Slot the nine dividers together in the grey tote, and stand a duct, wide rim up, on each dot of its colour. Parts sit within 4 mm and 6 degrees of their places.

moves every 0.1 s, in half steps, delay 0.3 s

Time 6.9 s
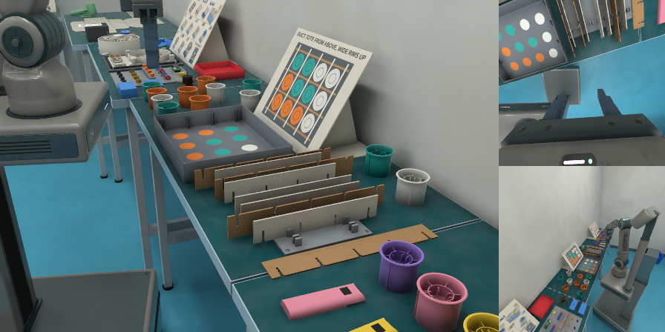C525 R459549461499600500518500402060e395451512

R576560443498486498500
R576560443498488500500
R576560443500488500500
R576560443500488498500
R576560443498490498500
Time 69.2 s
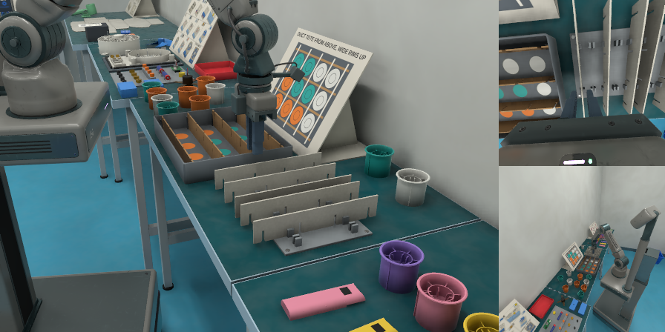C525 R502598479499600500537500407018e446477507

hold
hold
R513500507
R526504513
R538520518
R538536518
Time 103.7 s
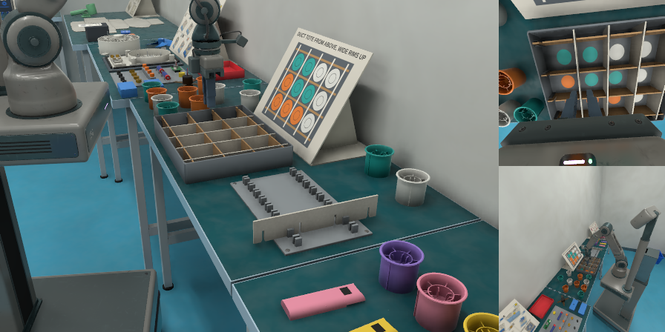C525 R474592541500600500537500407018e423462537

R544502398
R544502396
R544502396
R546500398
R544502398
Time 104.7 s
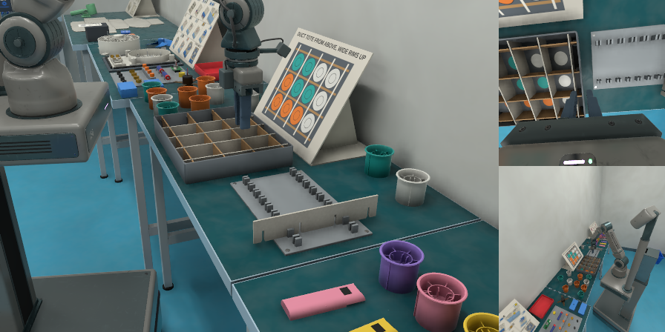C525 R496588488499600501537501407018e438469514

R544502398
R544500398
R544502398
R544506398
R543512402
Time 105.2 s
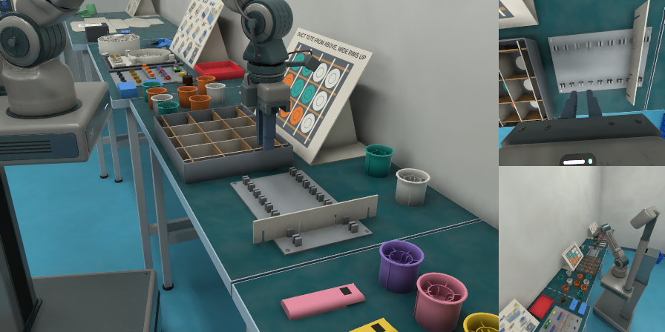C525 R508589462499600501537501407018e448479501

R536524415
R528534434
R518536462
R508532483
R503518496
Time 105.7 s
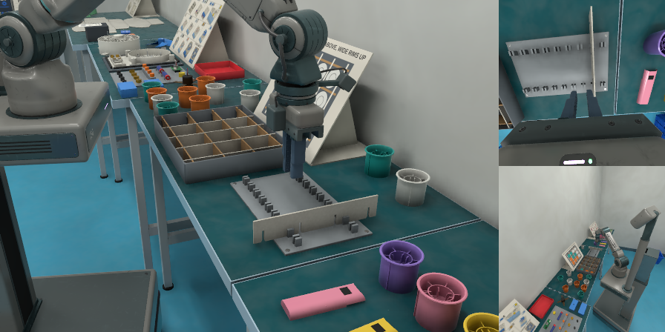C525 R518591436499600501537501407018e455496485

hold
R500500500
hold
hold
hold
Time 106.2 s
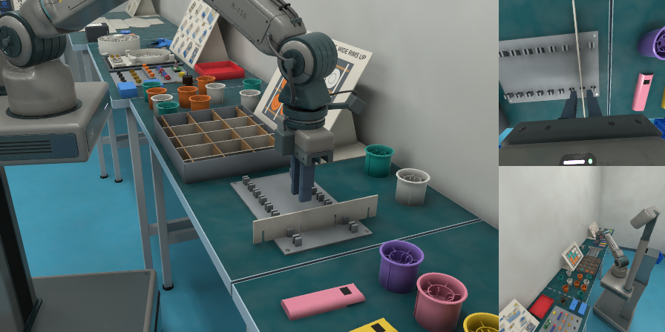C525 R521598431500600501537501407018e458503480

hold
R513502507
R527506511
R538522516
R540536515
R527546511
R511546505
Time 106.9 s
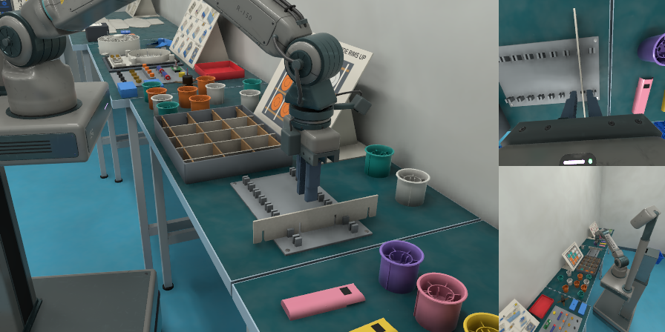C525 R525599432500600500537501407018e459505481

R500536500
R500522500
R500512500
hold
hold
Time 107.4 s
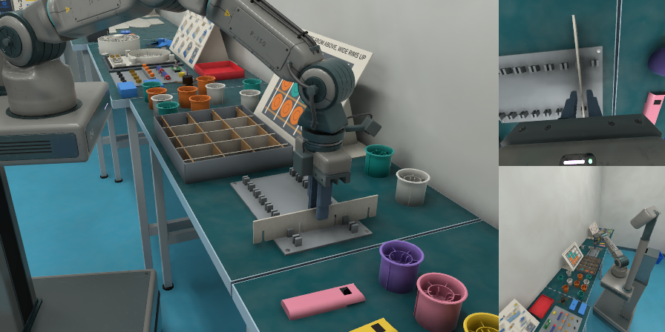C525 R529609434500600500537501407018e463515480

R500498500500500500482
hold
hold
hold
hold
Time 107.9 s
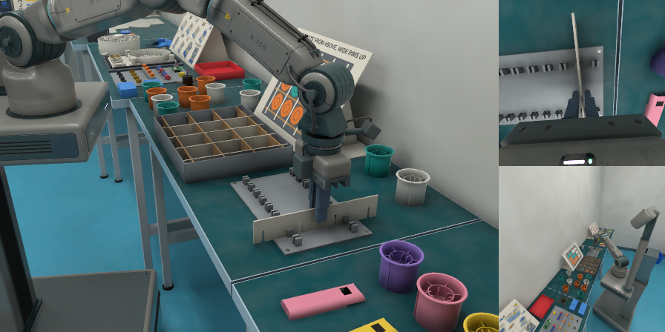C525 R529610434500600500537501407002e463516480

hold
R500482500
R498462502
R495434509
R490420519e485442528
R477426547
R463446575498500502500
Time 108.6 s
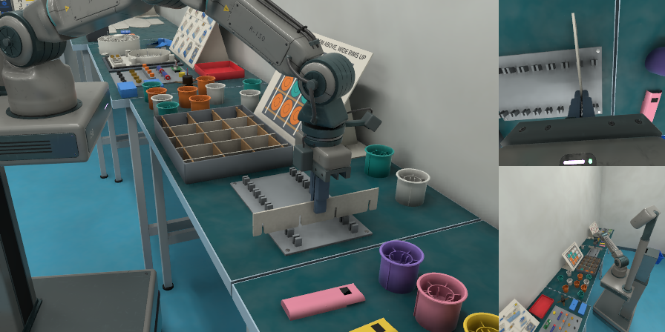C525 R529605434500600500537501407002e463513480

R453470592
R449488599
R450498601500500504500
R450500601
R450500601
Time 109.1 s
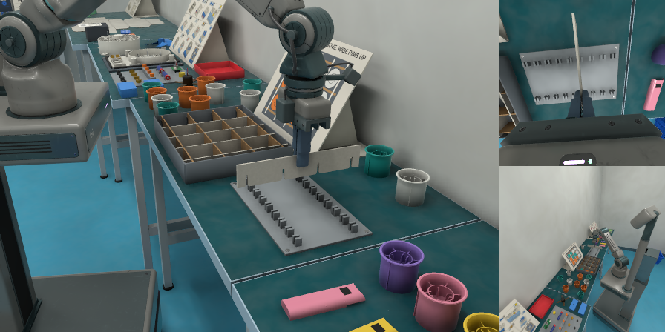C525 R521591451500600499537499407002e457493493

R448500601500500502500
R448500601
R450500601500500504500
R449500599e467468558
R450500601e466472556
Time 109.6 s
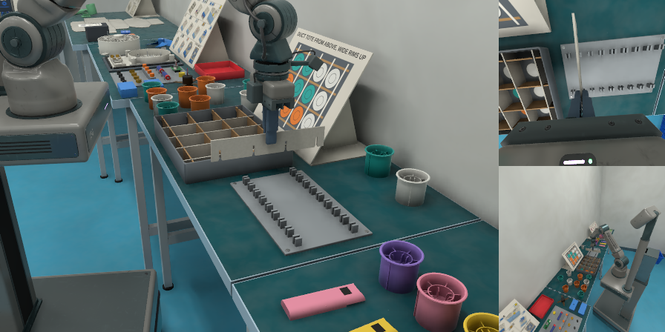C525 R508591477498600499536500407002e448479508

R450500601498500502500
R450500601
R450502601
R450502601500500502500
R448500601500500504500
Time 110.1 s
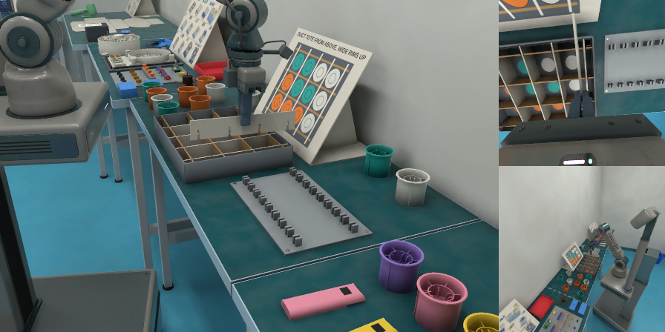C525 R494591503496600498536500407002e439470522

R450500601
R448500601
R450500601500498502500
R449500599
R449502597500500502500
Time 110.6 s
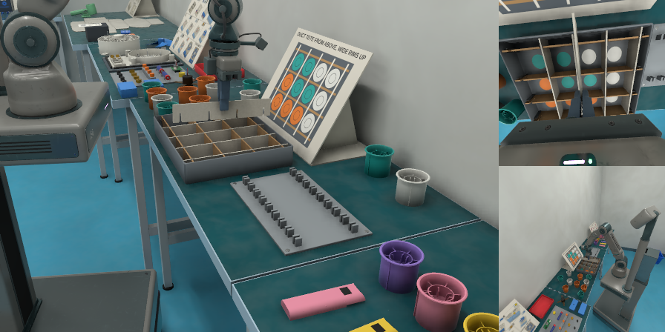C525 R481591530494600498536500407002e429465533

R454504588
R461508575500500502500
R474514553
R484516534
R492510517
